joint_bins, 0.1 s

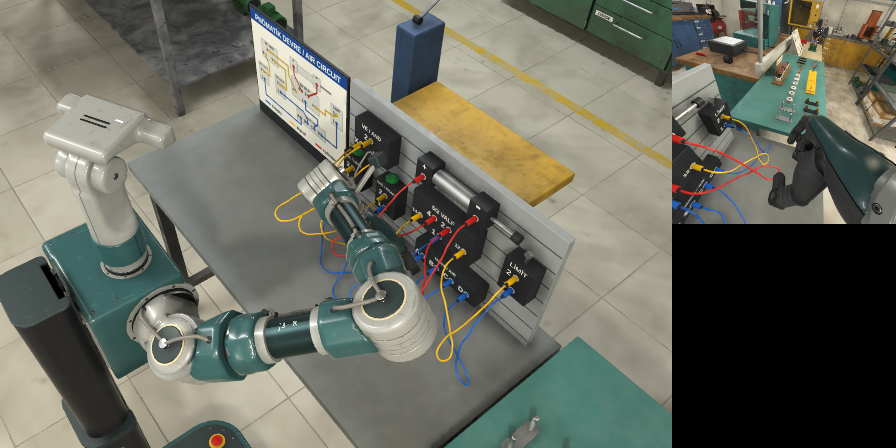R joints 123 42 -110 122 80 -113 173, 491 -192 341, 46 -3 -89, -5 -100 1, 29, tips 16 16 107, 16 78 107, 6 43 74, -10 40 66, -21 39 60. Torso joints 693. Base. Camera -71 -716 1277, 41 53 -74, 79 -61 0

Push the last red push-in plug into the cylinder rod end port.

done
